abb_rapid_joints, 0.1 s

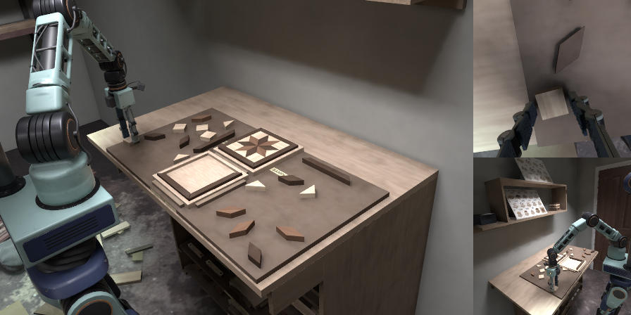R joints -58 49 -8 85 7 47 42, 375 450 51, 0 -1 -100, 11 -99 1, 55. Torso joints 440. Base. Camera -132 -950 736, 49 71 -50, 78 -61 -10
MoveAbsJ [-57.8,48.8,-7.6,85.1,7.0,47.1,41.8], vmax, fine, tool0;
g_MoveTo 54.6;
Set_torso [439.9];
Set_base [0.0,0.0,0.0];

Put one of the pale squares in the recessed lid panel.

MoveAbsJ [-57.8,49.0,-7.5,85.3,7.1,46.6,41.7], vmax, fine, tool0;
Set_base [0.1,0.1,0.0];
